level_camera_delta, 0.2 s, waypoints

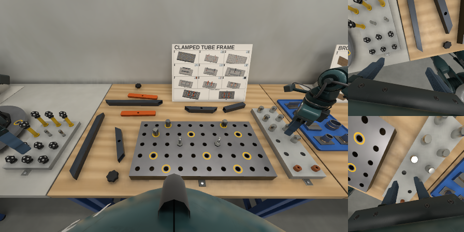R 444 399 332, -1 100 0, 71 1 70, 42. L -431 298 209, 0 100 0, 90 0 -44, 110. Base. Head 0 45. Camera 1352, 0 71 71, 100 0 0

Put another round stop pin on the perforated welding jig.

R542507498500500499500 L500500500 B500500500 E499500
